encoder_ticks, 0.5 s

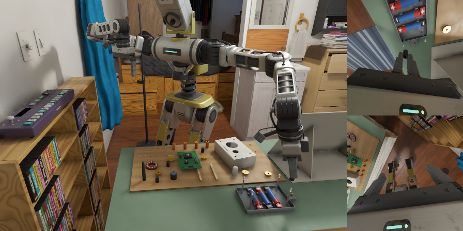R joints 110 41 -85 123 -67 96 -96, 321 -118 327, 0 0 -100, 0 -100 0, 110. L joints 85 83 -101 64 -99 76 -90, 347 677 133, -8 24 -97, -96 -27 1, 13. Torso joints 418. Base. Camera 1013 748 569, -71 -58 -40, -63 78 0
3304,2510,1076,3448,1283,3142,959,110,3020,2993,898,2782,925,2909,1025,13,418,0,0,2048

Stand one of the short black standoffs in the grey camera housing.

3304,2510,1076,3447,1284,3142,959,110,3004,2969,892,2746,935,2883,1006,9,418,0,0,2048
